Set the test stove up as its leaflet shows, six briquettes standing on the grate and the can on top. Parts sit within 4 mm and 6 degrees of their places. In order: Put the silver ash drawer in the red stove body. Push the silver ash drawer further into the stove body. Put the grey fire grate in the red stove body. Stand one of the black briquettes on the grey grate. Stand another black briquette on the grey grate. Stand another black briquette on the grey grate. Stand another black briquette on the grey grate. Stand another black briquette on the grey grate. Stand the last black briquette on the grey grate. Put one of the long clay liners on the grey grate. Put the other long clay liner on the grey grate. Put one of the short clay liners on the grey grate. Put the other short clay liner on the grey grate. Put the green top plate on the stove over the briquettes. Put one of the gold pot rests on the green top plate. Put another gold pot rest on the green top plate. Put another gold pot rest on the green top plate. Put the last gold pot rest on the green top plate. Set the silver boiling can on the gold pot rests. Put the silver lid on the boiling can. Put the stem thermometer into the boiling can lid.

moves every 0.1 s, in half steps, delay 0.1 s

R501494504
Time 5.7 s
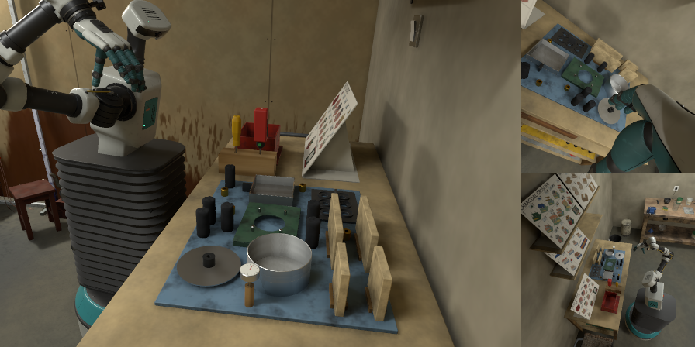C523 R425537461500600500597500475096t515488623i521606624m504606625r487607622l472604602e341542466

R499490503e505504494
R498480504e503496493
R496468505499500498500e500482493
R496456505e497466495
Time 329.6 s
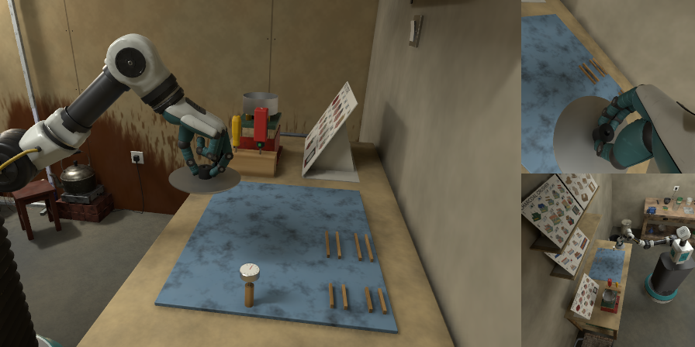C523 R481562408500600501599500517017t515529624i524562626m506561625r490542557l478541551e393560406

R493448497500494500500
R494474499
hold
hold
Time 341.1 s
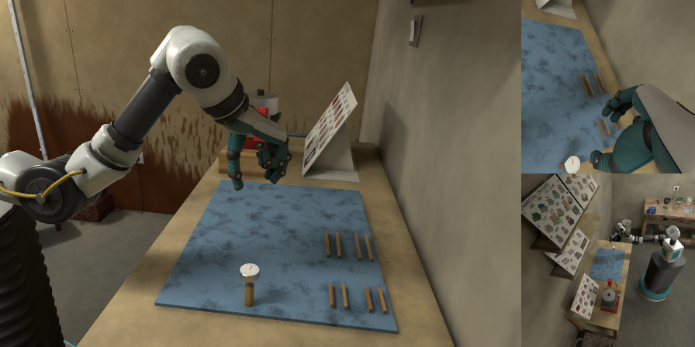C523 R505564390501600500582499557050t515514624i524579625m506579625r490540566l478540559e425566383

R491596465500492500500
R494590480500496500500
R497576492
R497556499
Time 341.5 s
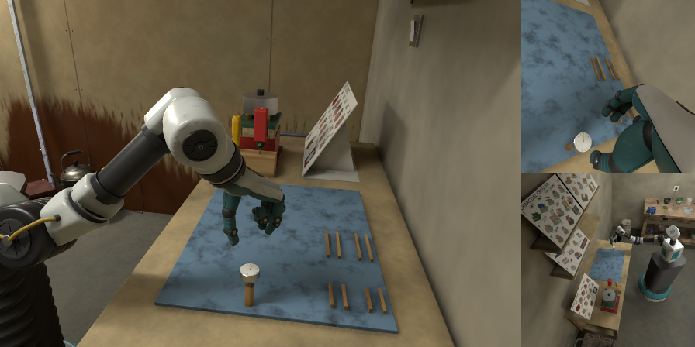C523 R503585382500600500579500562050t515514624i524579625m506579625r490540566l478540559e419579371

R497536502
R497516502
hold
hold
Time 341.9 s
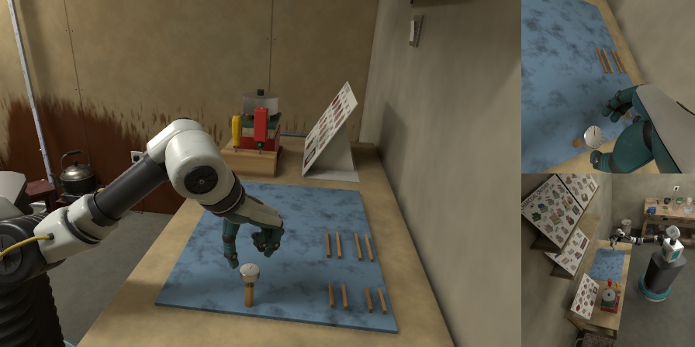C523 R503594382500600500579500562050t515514624i524579625m506579625r490540566l478540559e416583370

hold
R497516499
R497534499
R497538499
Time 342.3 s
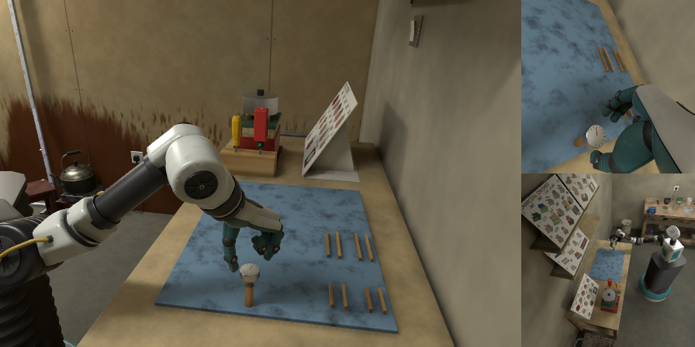C523 R503597382500600500579500562050t515514624i524579625m506579625r490540566l478540559e415584370

R497528502
R497514502
hold
hold
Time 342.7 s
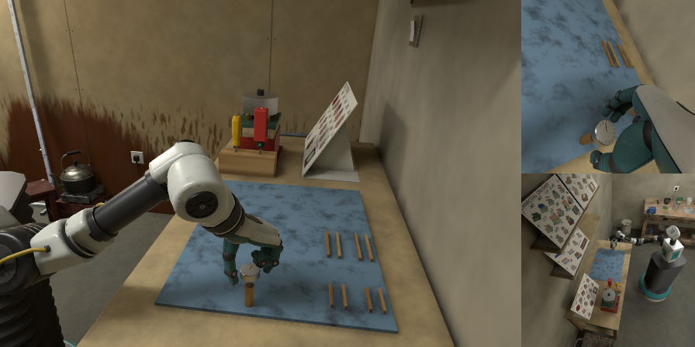C523 R503603382500600500579500562050t515514624i524579625m506579625r490540566l478540559e413587369

Rt500506500i500495500m500496500
hold
Ri500495500m500496500
Rt500504500i500495500m500496500
Rt500504500i500495500m500496500
Ri500495500m500496500
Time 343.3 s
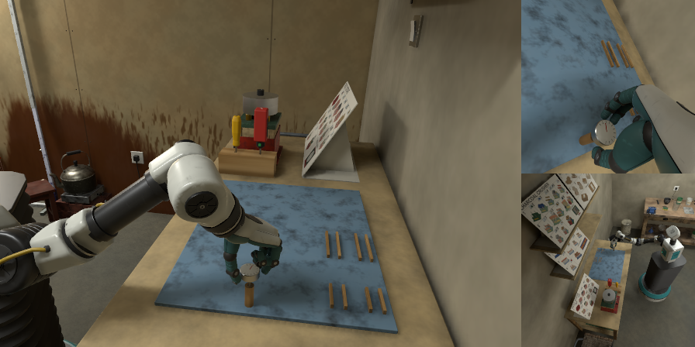C523 R503603382500600500579500562039t515520624i524573625m506574625r490540566l478540559e413587369

Rt500504500i500495500m500496500
Rt500501500i500498500m500496500
Rt500499500i500501500m500496500
Rm501496500
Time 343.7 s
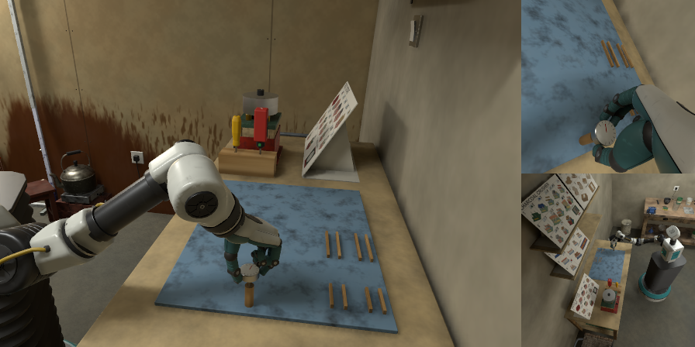C523 R503602382500600500579500562032t515522625i524569626m506570625r490540566l478540559e413587369

Rt500506499i499497500m501500500
Rt501512498i499494499m500499499r500500497l501500498
Rt501508498i499496499m500500499
Rt501507499i500496499m499497499r500500497l501500497
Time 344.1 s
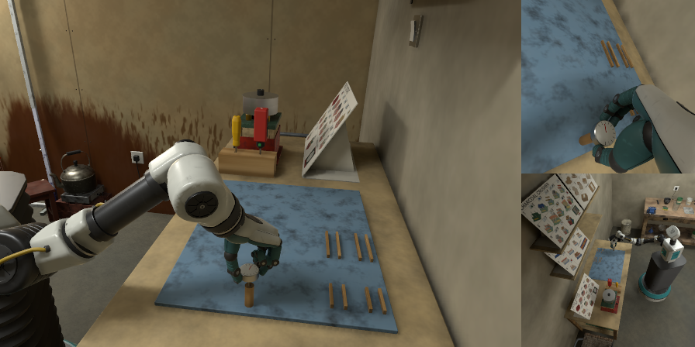C523 R503602382500600500579500562031t515523624i524569626m507569625r490540566l478540559e413587369

R497494502t501507499i499495499r500500497
R497478502t501508499m500496499l500500498
R498458501i499494499r500500497l500500498
R497434499t501509498r500500497l500501498
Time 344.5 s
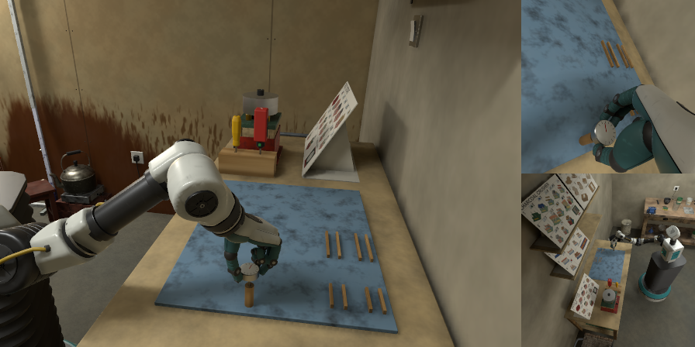C523 R503602382500600500579500562030t515524624i524569625m506569625r490540562l479540556e414587369

R497416502l501501498
R497400514500504500500r500501497l500501498
R498392528500510500500m500496499l500501498
R497394538500514500500t501510498
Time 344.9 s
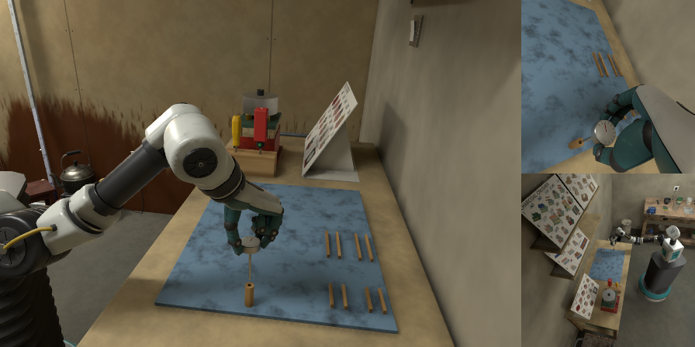C523 R503585383500600500580500561030t515524624i524569626m506569625r490540559l479541553e419579372

R498394547500518500500r500501499l500501498
R499398554500520500500r500501499
R497402560498522501500i499493499
R498406564498526501500r500501499
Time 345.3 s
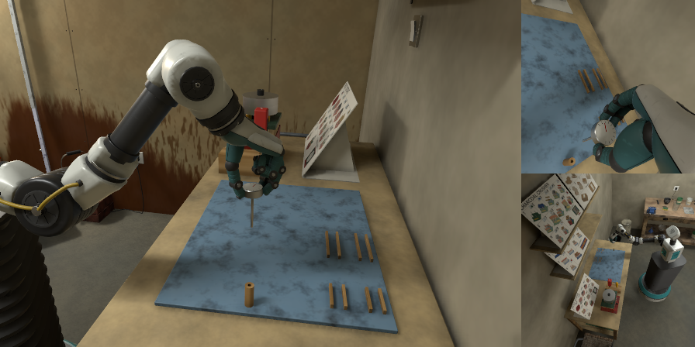C523 R504564392500600500586500550030t515524624i524569626m506568625r490542557l478542551e425568385

R497408570500528500500t501511498
R497416577499530498500t501512498i499493498m500495498r499501499
R497424580499532498500
R497436577500530500500
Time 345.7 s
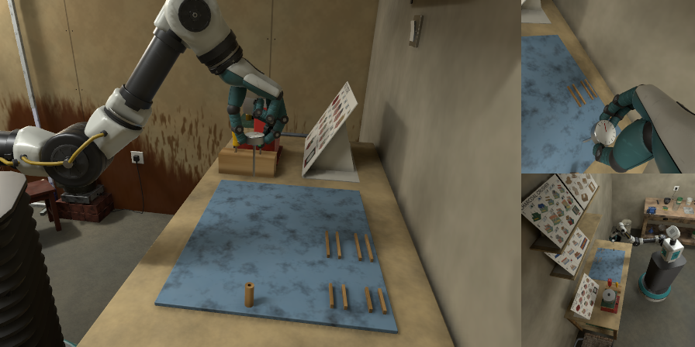C523 R504545407500600500595500532029t515524624i524569626m506568625r490542556l478542550e427554402

R499448566500526500500
R500464549499520498500
R497478534499514498500
R497488517
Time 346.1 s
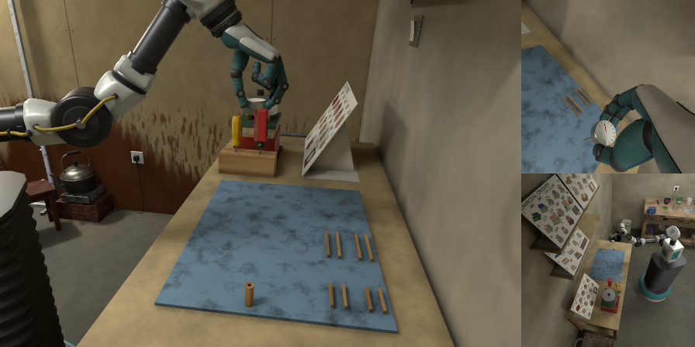C523 R504535421500600500599500513029t515524625i524568626m506568625r489543556l478542550e425542415

hold
R497496502500500500500
hold
hold
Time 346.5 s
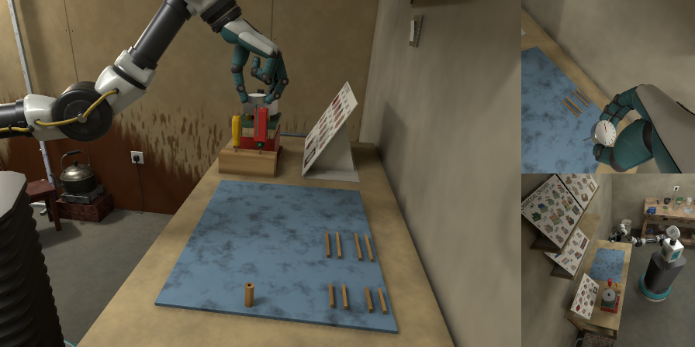C523 R504533423500600500600500510029t515524625i524568626m506568625r489543556l478542550e425541417

hold
hold
B501501502
B506504508
B513509516
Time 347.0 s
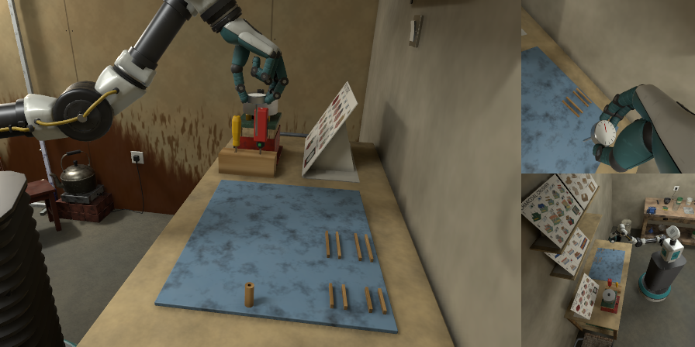C523 R504533423500600500599500510029t515524625i524568626m506568625r489543556l478542550e425541417

B519514524
B525518532
B530522540
B534526546
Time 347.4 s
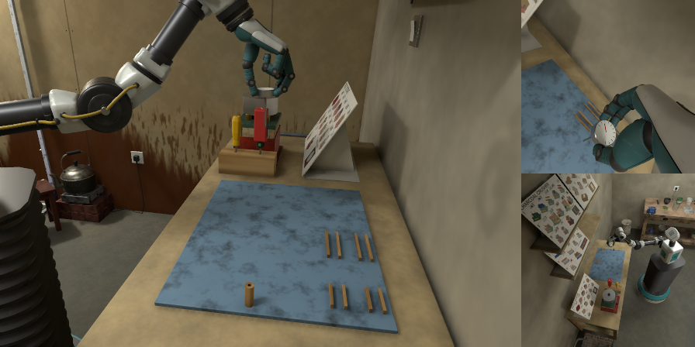C523 R509534444500600500599500517029t515524625i524568626m506568625r489543556l478542550e430541433

B537528550
B540530553
B542532556
B542532557
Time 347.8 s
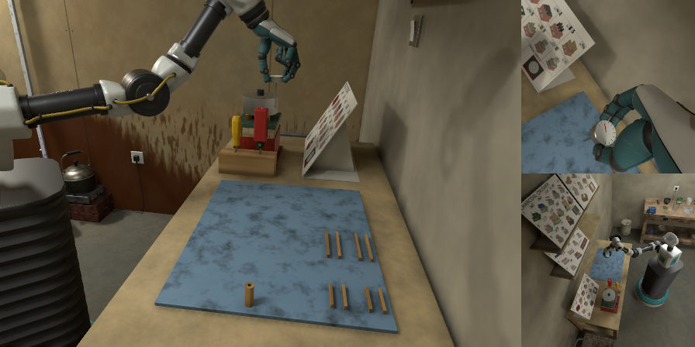C523 R516533490500600500595500531029t515524625i524568626m506568625r489543556l478542550e439541467

B541532556
B539530553
B537528550
B534525545
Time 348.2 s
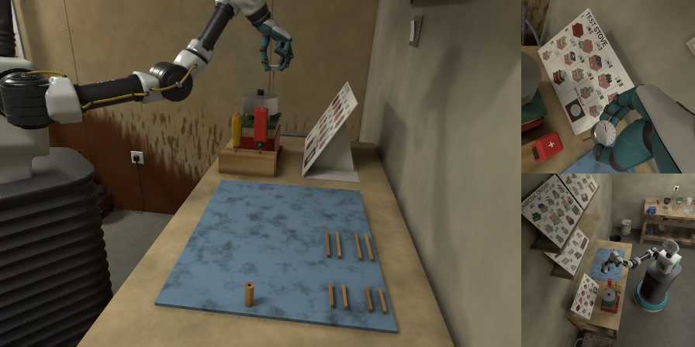C523 R514534542500600500588500547029t515524625i524568626m506568625r489543556l478542550e443541506

B530522539
B524518532
B518514524
Rt502512497m499496499 B512509516
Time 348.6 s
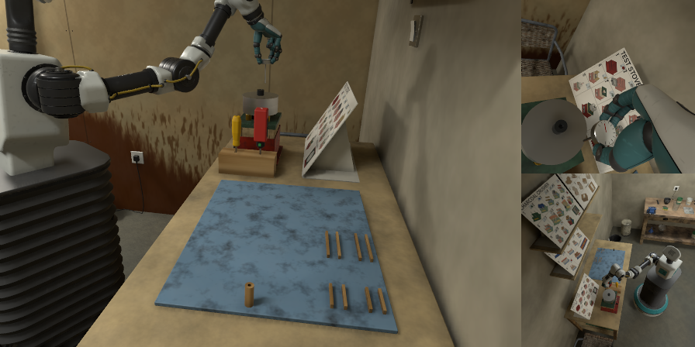C523 R508534579500600500582500557029t515524625i524568626m506568625r489543556l478542550e442541534

B505504508
hold
hold
hold
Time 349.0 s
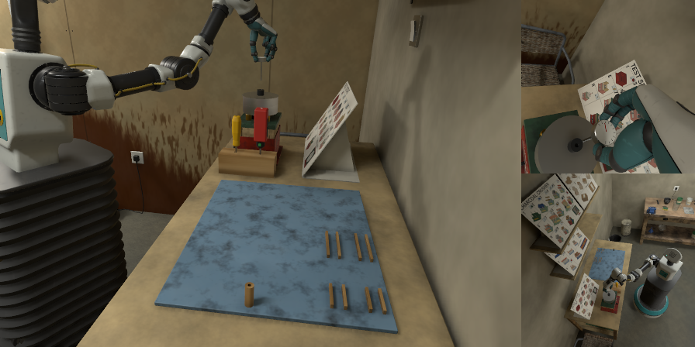C523 R505533587500600500580500560029t515524624i524569626m505568625r489543556l478542550e441541541

R496498505
hold
hold
hold
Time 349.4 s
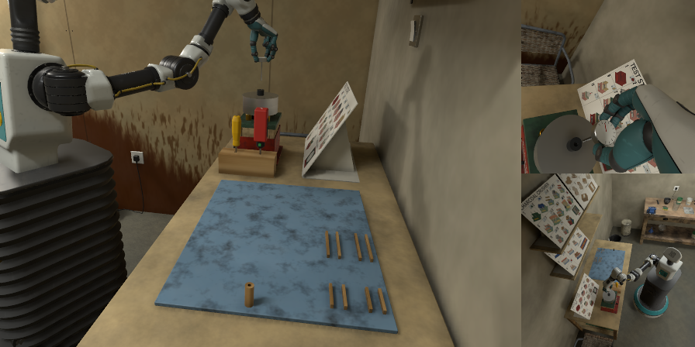C523 R506534587500600500580500560029t515524624i524569626m505568625r489543556l478542550e441541541

R495508496499500498500
R493518497499502498500
R493524500499502498500
R496520501
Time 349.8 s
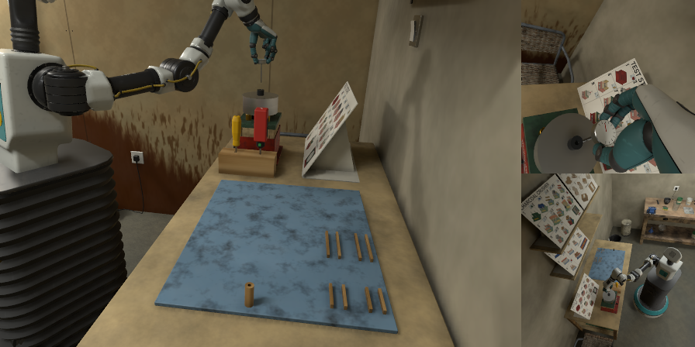C523 R505536586501600499581500559029t515524624i524569626m505568625r489543556l478542550e441544541

hold
R496500498
hold
hold
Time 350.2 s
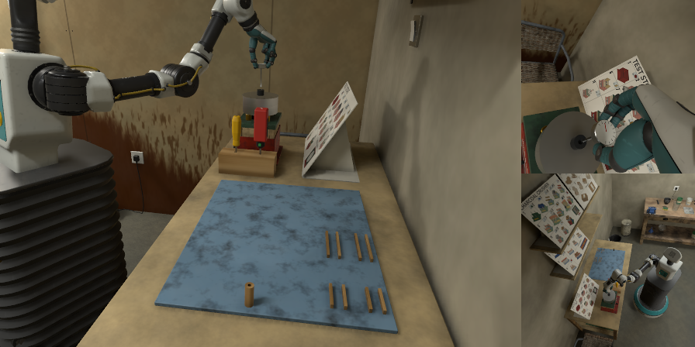C523 R505539587501600499581500559029t515524624i524569626m505568625r489543556l478542550e440547541

R497504499
R496514498
R496518498
R497514499
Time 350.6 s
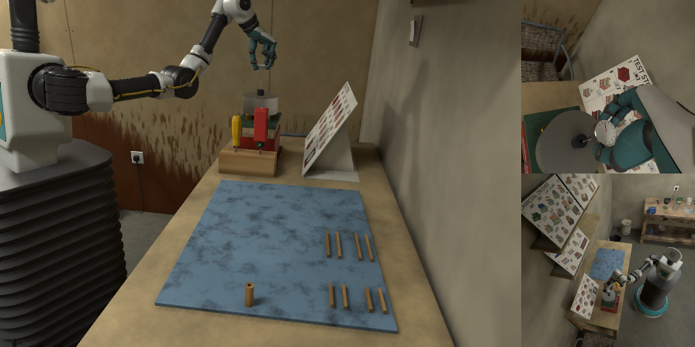C523 R505541586501600499581500559029t515524624i524569626m505568625r489543556l478542550e440549541

R497504499502500499500
Rt500511498
hold
hold
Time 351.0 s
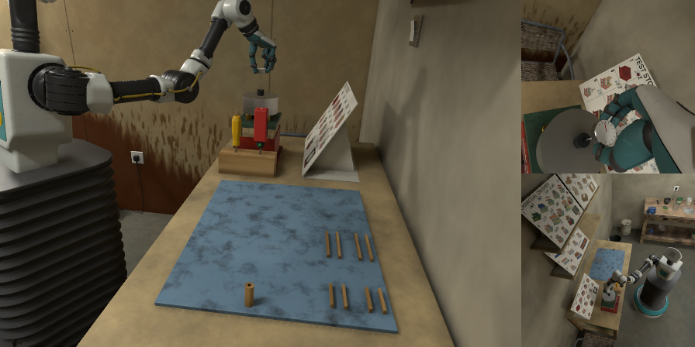C523 R505543586501600500581499559029t515524624i524569626m505568625r489543556l478542550e441552541

R497512499
R497530499
R497546499
R497552499
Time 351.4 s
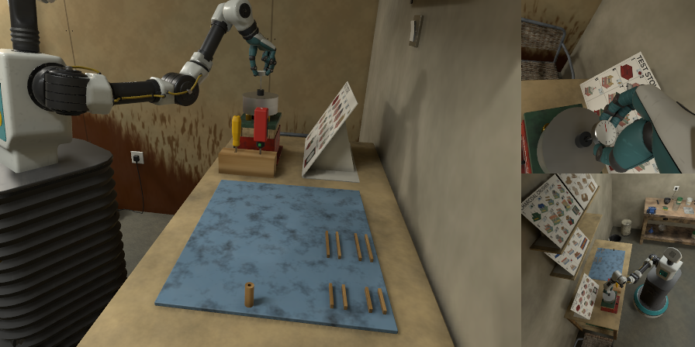C523 R505546586501600500581499559029t514524624i524569626m505568625r489543556l478542550e440555540

R494546499
R494534499
R496518501
R497510499
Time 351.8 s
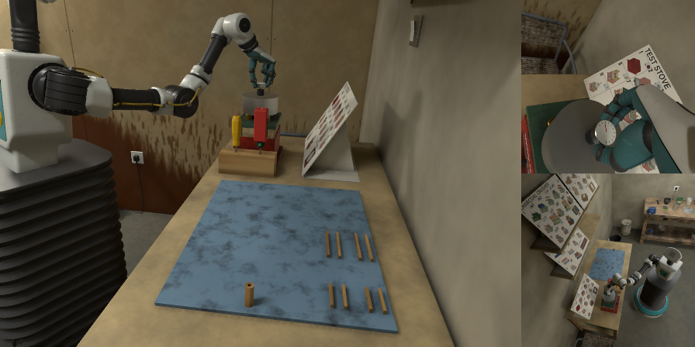C523 R505557586501600500581499559029t514524624i524569626m505568625r489543556l478542550e440564539

hold
hold
hold
Rt501506499i500496499m500498499
Rt499500500i500500501m500499500
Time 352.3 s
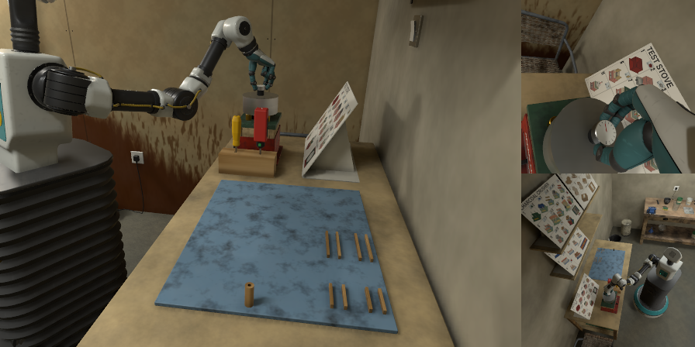C523 R505558586501600500581499559030t514524624i524569626m505568625r489543556l478542550e440565539

Rt500498500i500502500m500502500
Rt500496500i500504500m500504500
Rt500490500i500511499m500511500r500499502l500499501
Rt501488500i500513499m500513500r500498506l501498505
Rt501491500i500509500m501509500l500498504
Rt501496500r501498504l501498506
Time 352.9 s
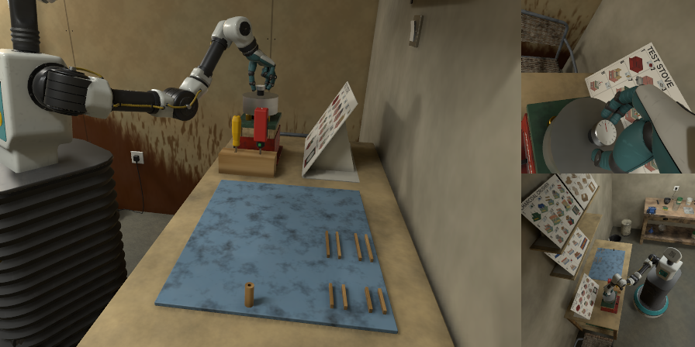C523 R505558586501600500581499559049t514515625i524579625m505578625r490541558l478541552e440565539

Rr500500505
Rl501500504
R496486501l500500502
R497468499r500500502
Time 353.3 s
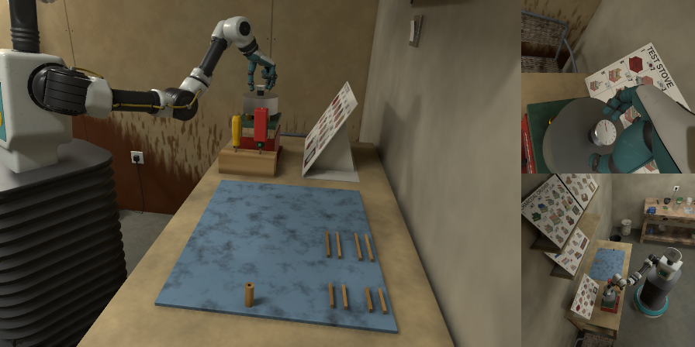C523 R505558586501600500581499559056t515511625i524583626m506582625r490540564l479539558e440565539

R497450499l500500501
R496442498
R494444499
R496456501
